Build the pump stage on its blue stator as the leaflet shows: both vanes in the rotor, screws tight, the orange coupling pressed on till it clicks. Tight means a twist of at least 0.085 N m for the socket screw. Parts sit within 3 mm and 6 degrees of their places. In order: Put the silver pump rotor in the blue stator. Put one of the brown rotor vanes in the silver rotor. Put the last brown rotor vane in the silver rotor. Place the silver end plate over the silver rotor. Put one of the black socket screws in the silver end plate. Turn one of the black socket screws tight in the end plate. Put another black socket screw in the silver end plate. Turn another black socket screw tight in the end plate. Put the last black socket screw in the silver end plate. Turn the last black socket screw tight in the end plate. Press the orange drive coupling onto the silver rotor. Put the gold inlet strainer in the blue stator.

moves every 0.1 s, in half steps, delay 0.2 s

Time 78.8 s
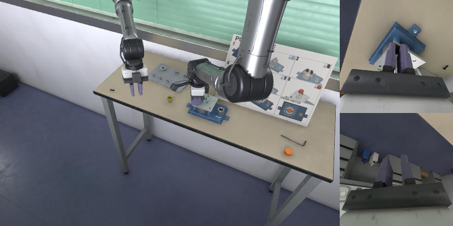C546 R466665432500596473596508526020e449590518 L528685438500600500512500599009e549600370

L500500500500548500500
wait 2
L500500500500500500500
L500500500500500500510
L500500500500500500507
hold
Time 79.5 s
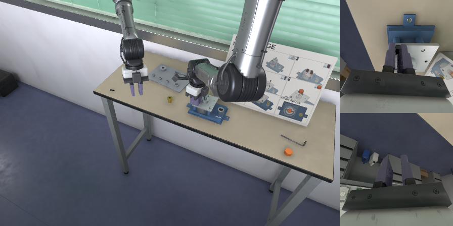C546 R466665432500596473596507526020e449590518 L528685438500600500561500579009e545599369

hold
hold
hold
L500500500500474500500
L499500502500430500500
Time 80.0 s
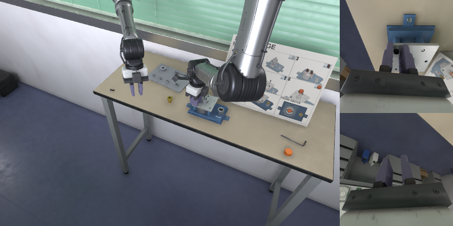C546 R466665432500596473596507526020e449590518 L528685438500600500561500579016e545599369

L501500502500396500500
L502500501500384500500
L501500498500382500500
L501500498499382502500
L500500500499380502500
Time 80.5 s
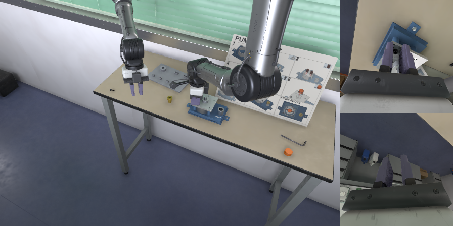C546 R466665432500596473596507526020e449590518 L528685439500600500503500600016e557600372

L500500500500382500500
L500500500500382500500
L500500500499382502500
L502500501499382502500
L499500502500382500500
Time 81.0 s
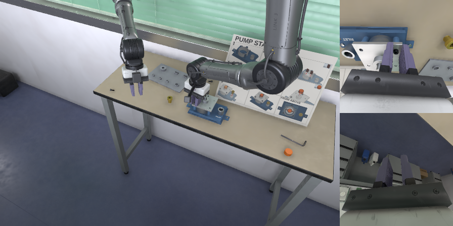C546 R466665432500596473596507526020e449590518 L528685438500600500415500552016e575600383

L499500502500382500500
L499500502500382500500
L500498500500382500500
L498498499500382500500
L500500500498382499500
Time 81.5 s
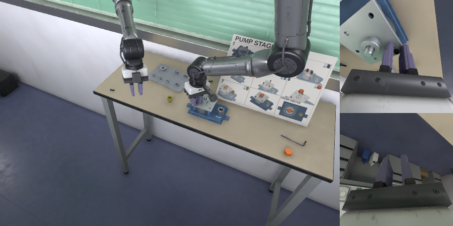C546 R466665432500596473596507526020e449590518 L528685438500600500413500451016e587597399

L500500500498382499500
L500500500500382500500
L500500500499382502500
L500500500498382499500e498472582
L499500502500382500500
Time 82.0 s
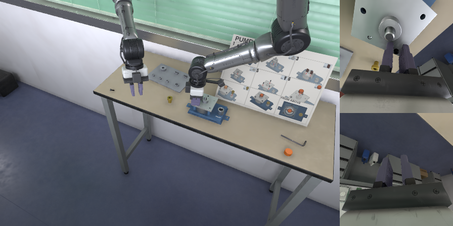C546 R466665432500596473596507526020e449590518 L528685438500600501499501400016e592591420

L498498499500382500500
L499498502500382500500
L499500502498408499500
L500500500498452499500
hold
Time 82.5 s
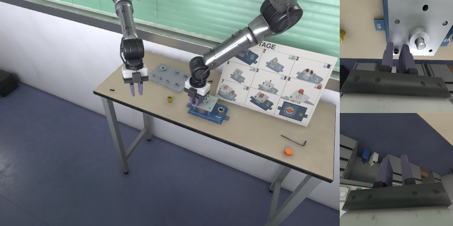C546 R466665432500596473596507526020e449590518 L528685438500600501586500449016e588583442

hold
hold
L499500502500500500484
L500500500
hold
hold
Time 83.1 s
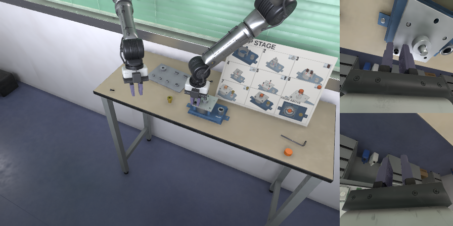C546 R466665432500596473596507526020e449590518 L528685438500600500595500469016e586581446

hold
hold
L500500500500526500500
L498500499500572500500e527524441
L498500499500610500500
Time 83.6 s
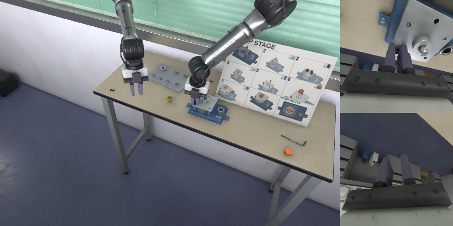C546 R466665432500596473596507526020e449590518 L528685438500600500595500469009e586581446

L498500499500622500500
L498500499499624502500
L498500499499624502500
L498500499500624500500
L498500501500624500500
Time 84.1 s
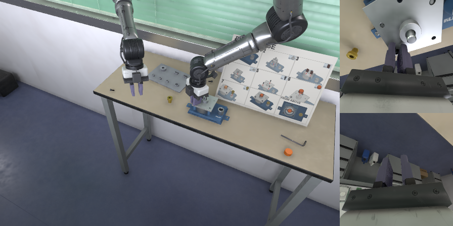C546 R466665432500596473596507526020e449590518 L528685438500600500538500408009e592588428

L498500501500624500500
L498500501500624500500
L499500502500624500500e470524415
L499500502500624500500
L499500502500624500500
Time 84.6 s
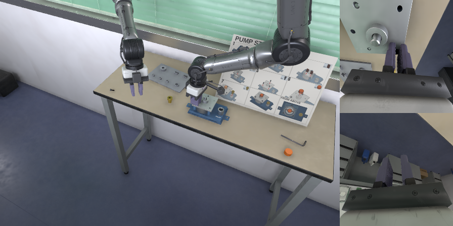C546 R466665432500596473596508526020e449590518 L528685438500600500435500424009e590595406

L499500502500624500500
L499500502500624500500
L499500502500622500500
L499500502500622500500
L501500502500622500500
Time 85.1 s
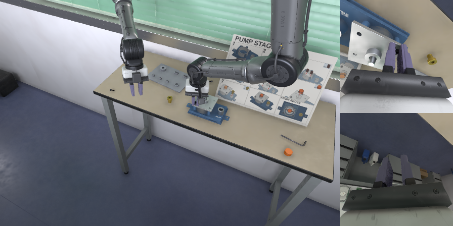C546 R466665432500596473596508526020e449590518 L528685438500600499403500524009e579600388

L501500502501624498500
L501500502501624498500
L501500502500624500500
L501500502500622500500
L501500502500622500500
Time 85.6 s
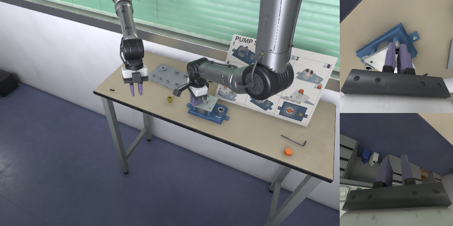C546 R466665432500596473596508526020e449590518 L528685438500600500476500597009e563601375

L501500502500622500500
L502500501500624500500
L502500501500624500500
L502500501498596499500
L500500500498550499500
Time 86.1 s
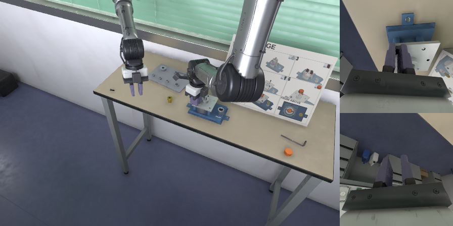C546 R466665432500596473596508526020e449590518 L528685438499600500575501566009e541599368

hold
hold
hold
L500500500501498498510
L500500500501500498507
L500500500500500500500
